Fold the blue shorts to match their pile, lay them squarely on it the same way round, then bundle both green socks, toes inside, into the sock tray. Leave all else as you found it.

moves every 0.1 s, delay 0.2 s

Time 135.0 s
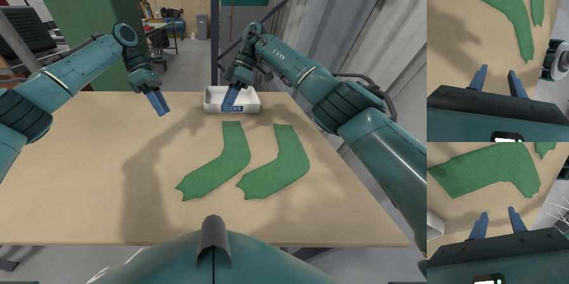C543 R511570359464588468511470405049e561540311 L462570352539587469503465406050e409542304 E500543

R523501509508483495500 L528502481501495505500
R522502509508483495500 L527502482502495505500
R523502508508482495500 L527502482502496505500
R524502508509482496500 L528502482501496505500e509493504
R523503507508483496500 L528503482501496505500
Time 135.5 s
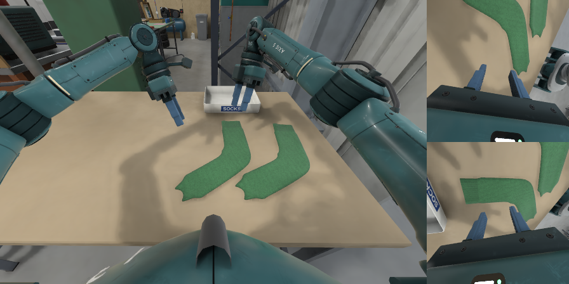C543 R524571364484595473542482411051e560535310 L478571341532591475515469406050e410542304 E500543

R524503507508483495500 L527503482502495506500
R523502506508483495500 L527503483502495506500
R522502505508483496500 L527503483501496505500
R523503505508483496500 L527504483501496505500
R523504505509483496500e527496495 L527505483502496505500
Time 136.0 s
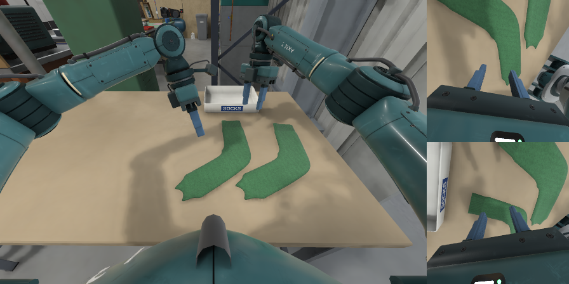C543 R536572367498599483565489425051e567535310 L491572333525595480526474407050e415539306 E500543

R523506505509483495500 L527506483502496505500
R523506504508483495500 L527507483501495505500
R522508504508483495500 L527508483501495505500
R522509504508483496500 L528509484502496505500
R523510504508483496500 L528509484502496505500e529493503
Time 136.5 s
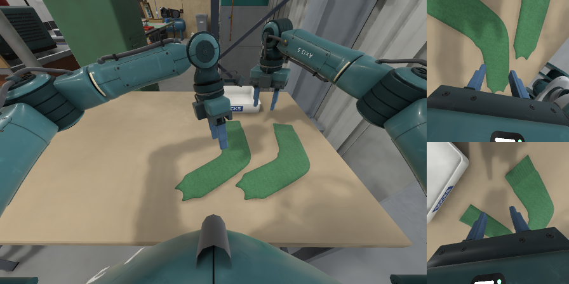C543 R548575370509600499585492448051e580534306 L505575323517597484535479409050e426537310 E500543

R523511504508483495500 L527510484501495505500
R522511503508483495500 L527510484501495505500
R520510502507484496500 L525510485502496505500
R514507501505490498500 L516506491
L505502497500499501500
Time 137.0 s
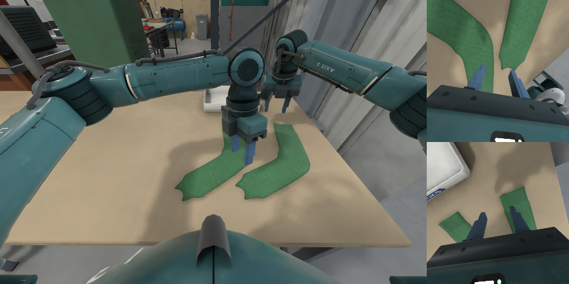C543 R560580371515597518596490476051e594537301 L520580315508599488545486412050e442535311 E500543

hold
hold
R503511500500500501494 L507511502501500500488
R505521500500500502500 L514522504502500501500
R507527499500500502500 L517527505502501501500
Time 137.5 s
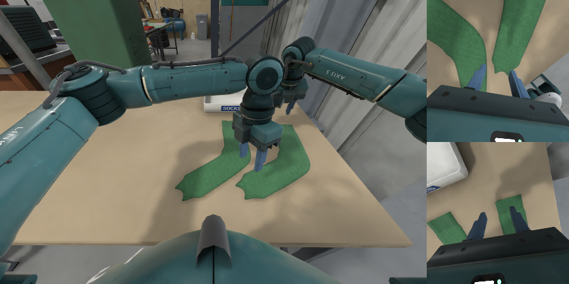C543 R563582372515596523598489484051e598538298 L524582312506599489547488413050e447534311 E500543

R507525499500500502500 L515525505502501501500
R504521500500500502500 L509520503
R502516500 L504516501501500500500
R500511500 L500511501
R500508500 L500509500
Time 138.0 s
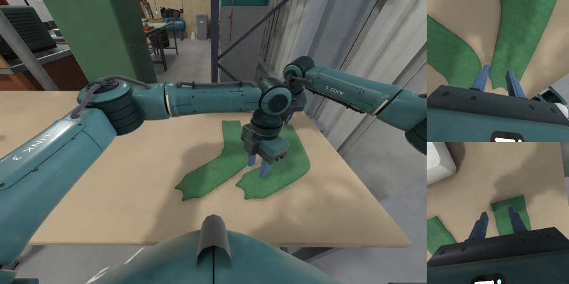C543 R566595371511597523598493484045e602545296 L531594315504600492547491412038e454541310 E500543

R500507500 L500506500
R500505500 L500504500
L500502500
R500501500
hold
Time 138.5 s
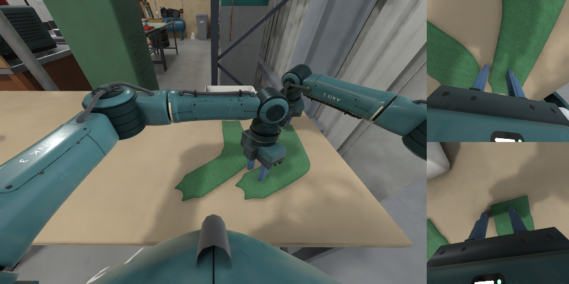C543 R566598371511597523598493484045e602546296 L531598315504600493547492412038e454542310 E500543

hold
R502501500500500499494
R503502500500500499488 L500502499499500500494
R504502500500500498500 Le500499500
R505502500499500498490 L501502497498500499490
R505502499499501498490 L503502495
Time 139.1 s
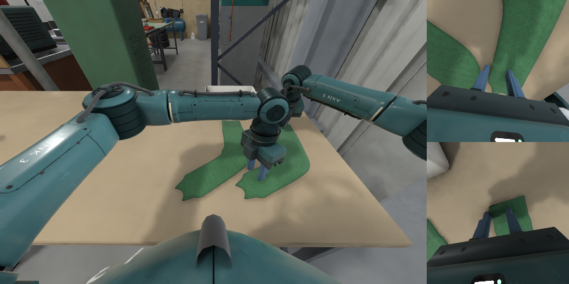C543 R567598371512597523598492485033e602546296 L531598315504600493547492412033e455542310 E500543

R505502499500501498493 L503502494497500498490
R506502499500501497500 L504502494496500498490
R506501500499501496494 L503502495496500498493
R505502500499501495500 L503502495496500498500
R505501500499501495494 L503502495495500497493
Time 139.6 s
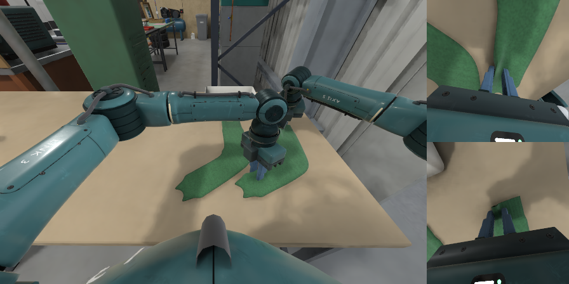C543 R569599371515596523598488483014e602546296 L532598314506599490547488412018e454543311 E500543

R506502499499501497494 L503502494496500498494
R504502499500500499500 L503501495
hold
R502502500
hold
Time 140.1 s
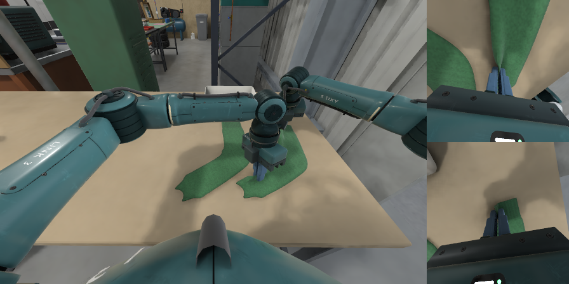C543 R571599371520595522597483483005e601545297 L533599311508599485546483413004e454545311 E500543

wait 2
R499491500 L499492500
R496480499501499499500 L498482500500499500500
R492475499502498500500 L496478500500498499500
R491478499502498500500 L494480499499498499500
R491482500 L493483499499498500500e490488500
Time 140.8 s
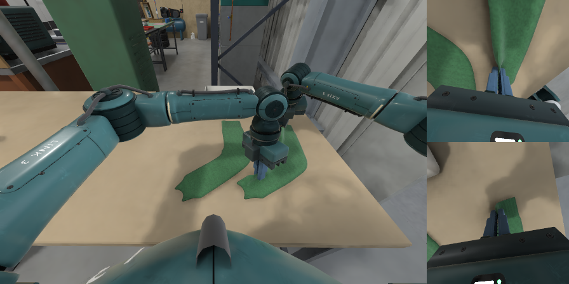C543 R570595370521595522597483483005e601544296 L532595311508599485547483413004e454543310 E500543

R490485500501498499500 L492485499499498500500
R488488500501498499500 L490488498499498500500
R485489500502498500500 L489489498499498499500
R482491499 L487491497
R481492499501499500500 L484491497499499500500
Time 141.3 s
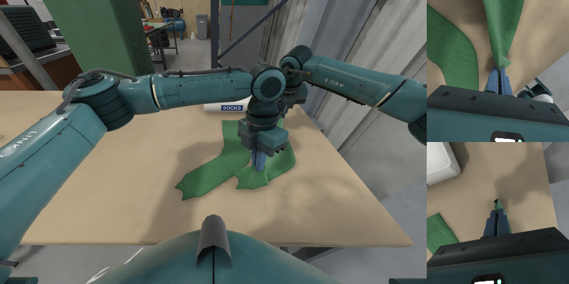C543 R565585370521594525597482486005e600539298 L528585310510598484550481415004e449537311 E500543

R479493500501498499500 L482492496499498500500
R478494500502498499500 L481493496499498500500
R477495499502498500500 L481495496499498500500
R478496499501498500500 L481496496499498499500
R478498500501498500500 L481498497
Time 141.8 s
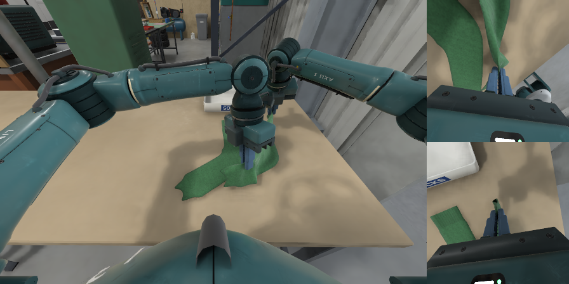C543 R554580370521594529598482488005e595537300 L520581308511598483552480417004e440536311 E500543

R479500500 L481499497499499500500
R480501500502499500500 L482500497499498500500
R479502500502498499500 L482501497499498500500
R479502500 L482502497499498500500
R479503501501499500500 L482502497499498500500
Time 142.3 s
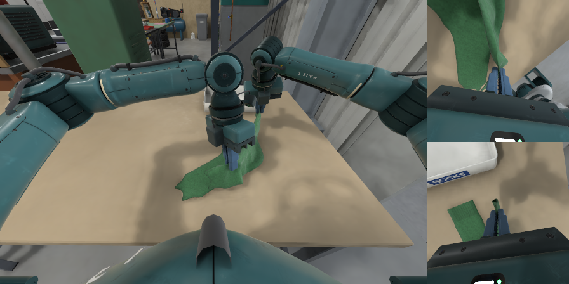C543 R543579370520593532598482491005e588536304 L510579307513598482555478419004e429537310 E500543

R480503501502498500500 L482503497e480501495
R480504501 L482504498499499500500e479500494
R479505501501498500500 L482506498499498499500
R480506501501498500500 L482506498
R488504500 L489503498499499500500
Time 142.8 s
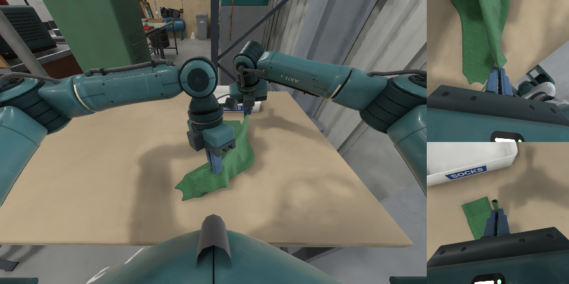C543 R532581370520592535598482493005e581537307 L500581305514597481557476421004e419538308 E500543

R495502500 L496501499
hold
hold
hold
hold
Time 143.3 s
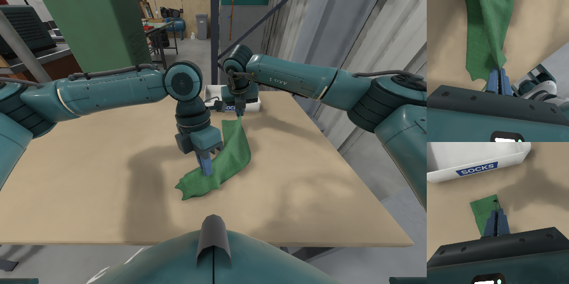C543 R526582371519591536598482495005e577537308 L495582304515597480558475423004e413539306 E500543

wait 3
R498505502 L498506503
R495510505 L496511505
R493514506 L495514507
R493514505501500499500 L495513507
R493513505 L495513507
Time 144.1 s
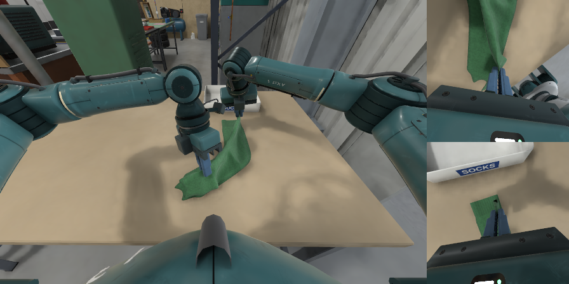C543 R525584372519591536598482495005e576538308 L494584306515597480558475423004e413540306 E500543

R492512506 L496513507
R493512506 L495513506
R493513506 L495512507
R492513506 L495512507
R493511505 L495512507
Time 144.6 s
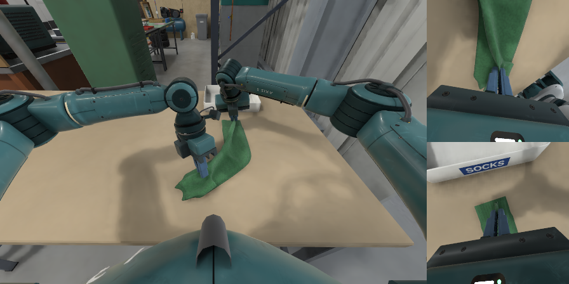C543 R521591375520591537598481495005e571542309 L492591309515597480558475423004e411544305 E500543

R495507503 L497507504
R498503501500500501510 L499502502501500500510
R498500500 L499500502
R496499500500500500512 L497499503500500500517
R493499500 L496499505
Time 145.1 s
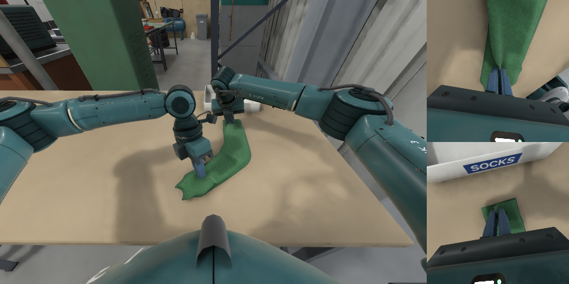C543 R518596377519591537598481495011e567544310 L490596312515597480558475423005e409547304 E500543

R491499500 L495500507
R489500501 L493500510
R485500501 L490500512
R482500501 L489500514
R482499500 L489499514
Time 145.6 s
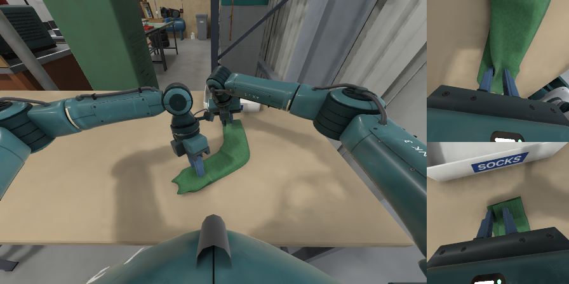C543 R515596377519591537598481495023e563544310 L488596315515597480558475423022e408547304 E500543

R485494500 L491494512
R488487501 L493487510
R493476500 L496476506e499485500
R498468500 L497469500
R503467498 L491470485
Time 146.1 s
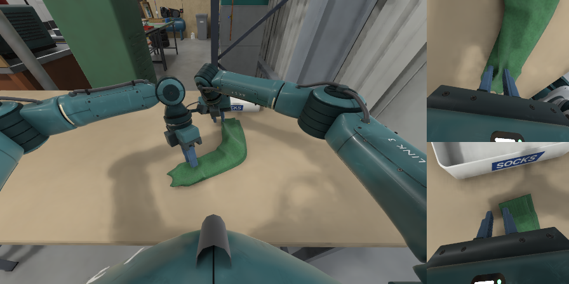C543 R506593377520591537598481495023e554542311 L483593322515597480558475422022e406546302 E500543

R506472497 L483476471
R508472496 L478478465
R508473496 L480480467
R506484498 L488488479
R501495500 L496496492
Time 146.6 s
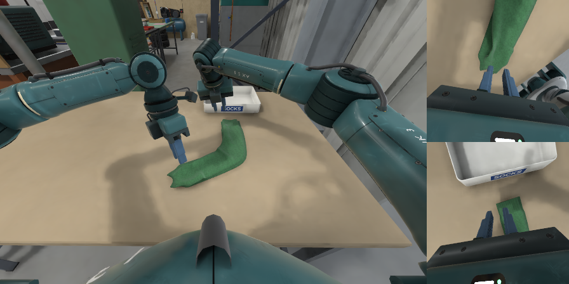C543 R508578376519591537598481495023e556535310 L476580312515597481558476423022e399540298 E500543

hold
R500500500 L500500500
R501500500500501500522 L500500500500501500528
R508500499500506502500 L499502502501506500500
R515500499499511504500 L499505503503513500500
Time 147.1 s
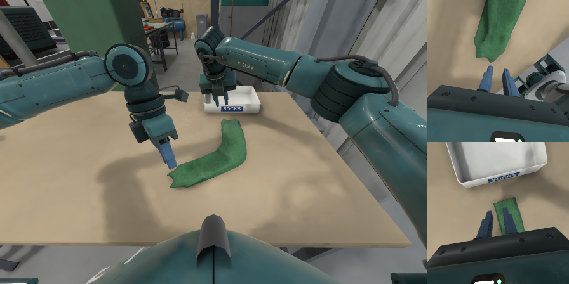C543 R509574376519591537598481495023e557533310 L473577307515597481558475423022e395539295 E500543

R519500499498514504500 L499506503504516499500
R519500499498515504500 L499506503504517499500e502499501
R519500498499516504500 L498505503503517499500e502499501
R520499498499516505500 L499505503503517499500
R519499498498515505500 L499506503504516499500
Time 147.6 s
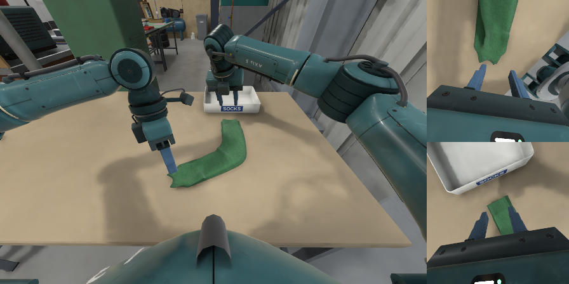C543 R516574375521593531596486476045e561533310 L472579308512598482540479411050e396539296 E500543

R519500498498515504500 L498506503504516500500
R518500499499515504500 L498506502503517500500
R519500499499515504500 L499506502503517499500
R519500498498514504500 L500506502504516499500
R519500498498514504500 L499506502504516499500
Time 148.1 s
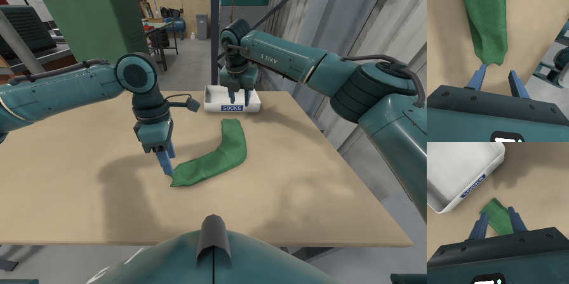C543 R526573374521595523586494450045e568533309 L471581310508599485510484402050e397540297 E500543

R519500498498515505500 L499506502504517499500
R519500499499515505500 L499506502504517499500
R518499499499515504500 L500506501503516499500
R518499498498515504500 L500506500503516499500
R519500498498515504500 L500506500504517499500
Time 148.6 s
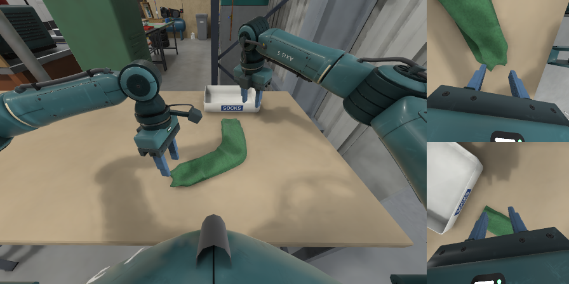C543 R537573373518597516570499428045e574534308 L471584311506599490479491403050e397543297 E500543

R520500499499515504500 L500506500504517499500
R519499499499515504500 L500506500503516500500
R519499498498515505500 L499506500503516500500
R519500498498515505500 L500506500504517499500e497501498
R519500498499515504500 L500506500504517499500e498499498
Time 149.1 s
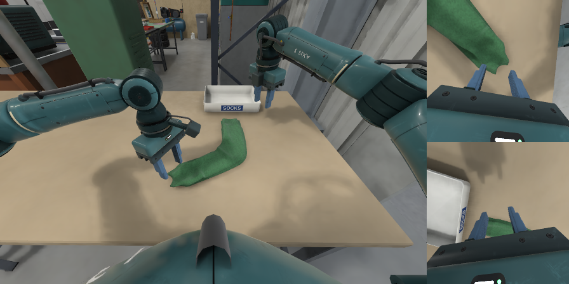C543 R547572372514599509547501412045e580535307 L471587311505600494450498413050e397545297 E500543

R518500498499515504500e511504497 L500506500504516499500
R518500499499515504500 L500506500503516499500
R519501499498515504500 L499507500503516499500
R519498499498514505500 L500506500504516499500
R519499498499514505500 L500506500504517499500
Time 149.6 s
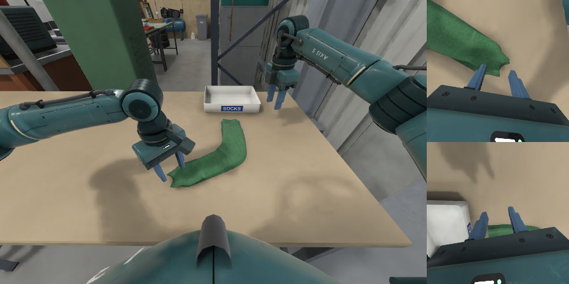C543 R557573371507600503520502402045e586537305 L471591311505600499426503433050e395547296 E500543

R518500498499514504500 L500506500503516499500
R511500499499509502500 L500508500502509500500
L500510500501503500500
L500508500
L500506500
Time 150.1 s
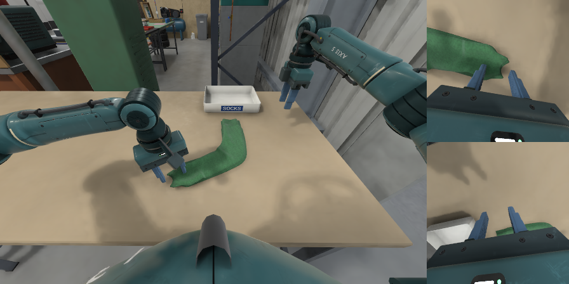C543 R566572371500600500496500400045e591537303 L471595311507600503411508455050e394549295 E500543

L500504500
L500503500
L500502500
hold
hold
L501502500500500499494
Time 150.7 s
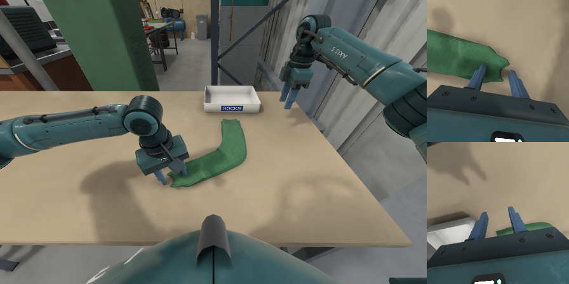C543 R566572371500600500496500400045e591537303 L471598311507600504411508455050e394550294 E500543

L502502501500500499488
L504502502500500498500
L504502502501500498493
L505502502501500498500
L505502502501500498490
L505502503501500497490
